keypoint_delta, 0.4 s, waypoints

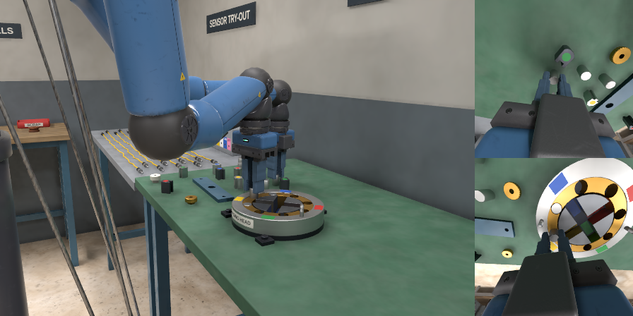R 37 260 845, 0 100 0, 68 0 -74, 19. L 109 293 1070, 0 100 0, -80 0 -60, 19. Base. Camera 1188, 0 23 97, 100 0 0

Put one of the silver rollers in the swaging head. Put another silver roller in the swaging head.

R500511500513501486487501514 L500500500515501511485501489 B500500500
